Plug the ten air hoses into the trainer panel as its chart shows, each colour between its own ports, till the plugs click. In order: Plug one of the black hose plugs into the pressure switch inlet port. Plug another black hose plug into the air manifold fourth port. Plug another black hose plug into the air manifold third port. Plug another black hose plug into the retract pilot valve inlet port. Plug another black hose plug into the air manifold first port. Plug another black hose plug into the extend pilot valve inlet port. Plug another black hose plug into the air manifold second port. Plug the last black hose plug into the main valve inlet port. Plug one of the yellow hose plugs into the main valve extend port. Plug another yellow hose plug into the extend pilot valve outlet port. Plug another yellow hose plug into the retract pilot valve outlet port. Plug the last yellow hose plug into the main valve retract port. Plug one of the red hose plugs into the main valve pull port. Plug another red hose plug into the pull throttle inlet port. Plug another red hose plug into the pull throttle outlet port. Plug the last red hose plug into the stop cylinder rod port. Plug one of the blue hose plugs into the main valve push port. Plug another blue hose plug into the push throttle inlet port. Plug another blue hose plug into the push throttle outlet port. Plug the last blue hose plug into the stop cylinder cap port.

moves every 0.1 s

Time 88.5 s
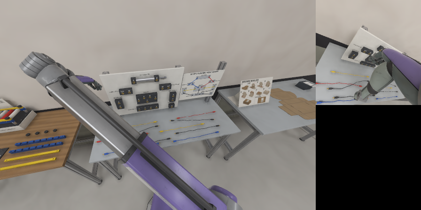C544 R410586359500600500521500598093t515490622i521603619m504605623r487605619l472601598e427546319

R501499500
R501496500
R501489500e498490500
R502481499e499482500
R502476499e499477500
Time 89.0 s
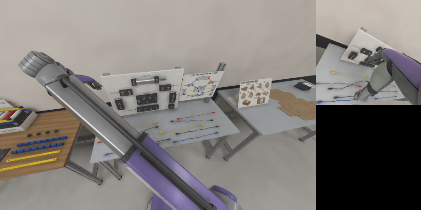C545 R411587358500600500521500598093t515490622i521603619m504605623r487605619l472601598e429549318

R501478500e498479500
R501484500
hold
hold
hold
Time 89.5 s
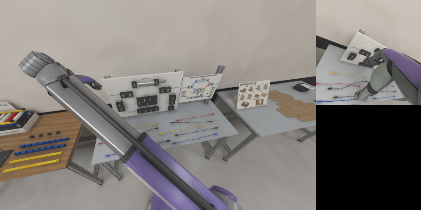C544 R408585360500600500521500598093t515490622i521603619m504605623r487605619l472601598e425546320

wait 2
Ri499500500m500497500
Ri498500500m500484501r500487503l500496502
Ri496500500m500453490r500461499l501477507
Ri495500500m501443474r502436478l506450499
Rm503452465r503444462l509442479
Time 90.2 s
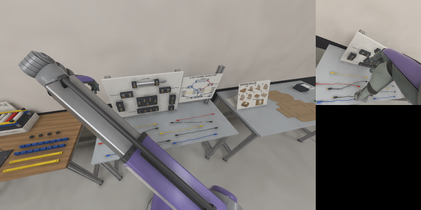C544 R408585360500600500521500598073t515490622i517603619m505552608r489552611l475564604e425546320

Rr503467462l508456468
Rm501491487r501489477l505480475
Rm500498495r501497491l502495490
Rt500501500i500499500m500499498r501499496l502498494
R508503496500500501500t500505500i500496501
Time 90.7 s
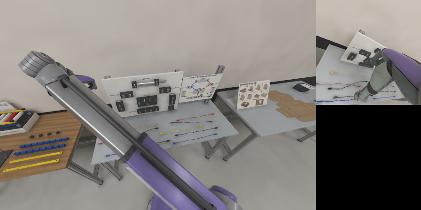C544 R408585360500600500521500598065t515490622i515603619m506537587r491532580l480533574e425546320

R518509492500500502500t500508500i500493502
R531520497501500503500t500510500i500491503
R540530506501499504500t500510499i500491502
R544537514501499504500t500510494i500490495
R545539517501500504500t500511488i500490489
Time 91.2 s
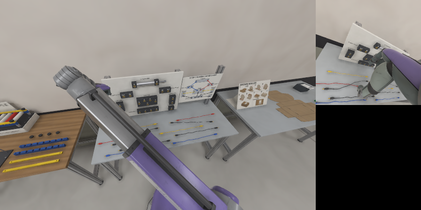C544 R424598362494600501520500598041t515507619i515588619m506536587r492531578l481532571e442557319

R544539518501500504500t500509487i500490484
R544539518501500504500t501510490i501490488
R544539519501499504500t501510493i501490494
R545539519501500504500t501510495i501490498
R544538519501500504500t500503499i500499499
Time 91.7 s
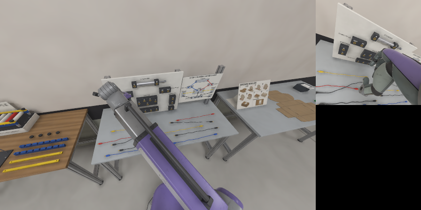C544 R445617371487599502520500598017t517522605i517572605m506536587r492531578l481532571e464575325

R543538518501500504500t501508498i501493498m500499497r500499497l501500498
R544539519501500503500t500502499i500497500m500501500r500500499l501501500
R544539519501500503500t500503499
R543538519501499504500t501504499i501495499m500500499r500500499l501500499
R543538518501499504500t500498500i500500501m500500501r499500500l501500500
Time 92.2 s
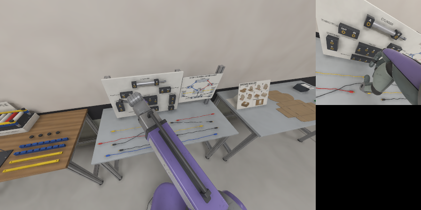C544 R465637381481598503518501598009t517527603i518567604m506536586r492531577l482532570e485592330

R544539519501500504500t501499500i500501500
R544539519501500504500t500499501l500500501
R544538519502500504500
R543538519502500504500
R543539519501500503500
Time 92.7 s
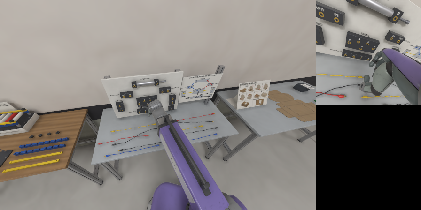C544 R486656390474596504518500598012t517526604i518569605m506536587r491531578l481532570e505609336

R543540519501500503500
R543539519501500504500
R542537518501500504500
R531527513
hold
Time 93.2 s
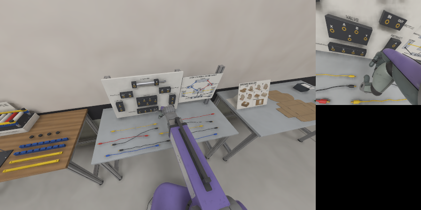C544 R503673399469595505517501599012t517526604i518569605m506536587r491531578l481532570e523625343

R503501500501500500500
hold
R501499499
R507505502
R520520509500500502500
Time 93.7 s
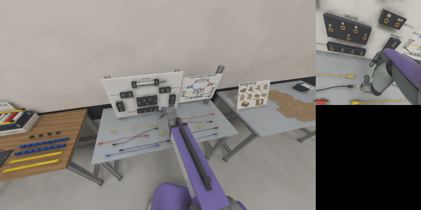C544 R505675399468595505517500599012t517526604i518569605m506536587r491531578l481532570e524626344

R533533515501500504500
R541540518501500504500
R543541518501500504500
R542541518501500504500
R542541518501500504500
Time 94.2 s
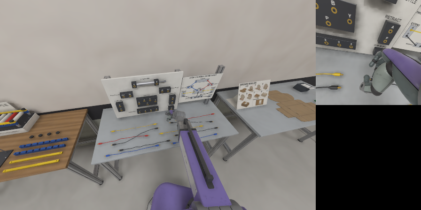C544 R521693407462592506516500599012t517526604i518569605m506536587r491531578l481532570e541642352

R541542518501500503500
R539542517501500503500
R533542514501500503500
R526540510501500503500
R515536505500500503500
